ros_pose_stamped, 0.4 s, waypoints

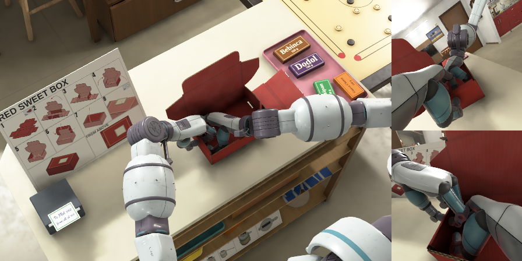R 702 135 7, 1 60 -80, 100 -2 0, 15, tips 24 33 133, 26 83 134, 9 54 93. L 701 147 47, 1 -30 -96, 1 96 -30, 0, tips 25 -44 132, 33 -68 135, 9 -57 78. Base. Camera -32 662 1627, 42 -29 -86, -55 -84 1
right_pose: {position: {x: 0.7019, y: 0.1353, z: 0.0071}, orientation: {x: -0.679, y: -0.663, z: -0.224, w: 0.221}}
right_gripper: {position: 0.0150}
right_thumb: {thumb_x: 0.0239, thumb_y: 0.0328, thumb_z: 0.1329}
right_index: {index_x: 0.0258, index_y: 0.0825, index_z: 0.1337}
right_middle: {middle_x: 0.0088, middle_y: 0.0540, middle_z: 0.0925}
left_pose: {position: {x: 0.7014, y: 0.1474, z: 0.0467}, orientation: {x: 0.003, y: 0.989, z: -0.149, w: 0.003}}
left_gripper: {position: 0.0000}
left_thumb: {thumb_x: 0.0254, thumb_y: -0.0438, thumb_z: 0.1322}
left_index: {index_x: 0.0329, index_y: -0.0684, index_z: 0.1354}
left_middle: {middle_x: 0.0088, middle_y: -0.0574, middle_z: 0.0776}
base: {forward: 0.0000, left: 0.0000, turn_left: 0.000}

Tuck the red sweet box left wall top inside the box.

right_pose: {position: {x: 0.7019, y: 0.1474, z: 0.0072}, orientation: {x: -0.676, y: -0.665, z: -0.227, w: 0.221}}
right_gripper: {position: 0.0162}
right_thumb: {thumb_x: 0.0241, thumb_y: 0.0333, thumb_z: 0.1331}
right_index: {index_x: 0.0250, index_y: 0.0840, index_z: 0.1353}
right_middle: {middle_x: 0.0088, middle_y: 0.0540, middle_z: 0.0926}
left_pose: {position: {x: 0.7004, y: 0.1442, z: 0.0377}, orientation: {x: 0.006, y: 0.988, z: -0.156, w: -0.003}}
left_thumb: {thumb_x: 0.0263, thumb_y: -0.0612, thumb_z: 0.1244}
left_index: {index_x: 0.0304, index_y: -0.0557, index_z: 0.1263}
left_middle: {middle_x: 0.0088, middle_y: -0.0561, middle_z: 0.0786}
base: {forward: 0.0000, left: 0.0001, turn_left: 0.000}
